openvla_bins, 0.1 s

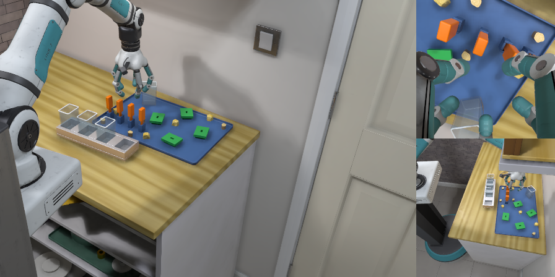R -258 -170 1581, -7 81 58, -50 -53 68, 68, tips 0 -42 147, 40 -13 147, 25 34 146, -24 34 147, -39 -13 147. Base. Camera 894, 8 -82 -56

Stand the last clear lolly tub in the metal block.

133 121 140 127 138 136 110 128 128 128 128 128 128 128 128 128 128 128 128 128 128 128 128 128 128
